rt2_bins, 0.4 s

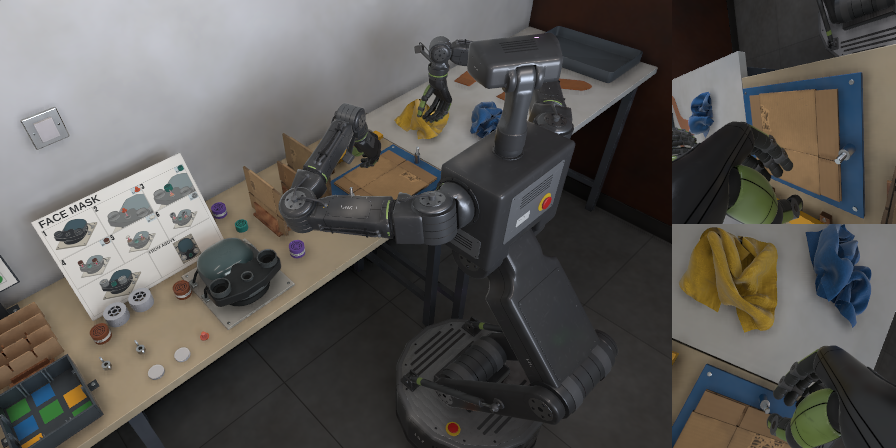R 500 -257 171, 11 61 -79, -14 -77 -62, 16, tips 15 31 125, 21 62 126, 4 62 125, -12 63 122, -28 65 109. L 469 67 171, 63 0 -78, 54 71 44, 28, tips 15 -25 124, 21 -68 126, 4 -68 125, -13 -69 122, -27 -71 109. Base. Camera -506 902 1128, 58 -44 -69, -65 -76 -7

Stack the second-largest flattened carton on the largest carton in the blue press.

0 128 128 128 128 128 128 213 128 128 128 128 128 128 128 128 128 128 128 128 128 128 128 157 153 147 103 152 173 181 128 128 128 128 128 128 128 128 128 128 128 128 128 128 128 128 128 128
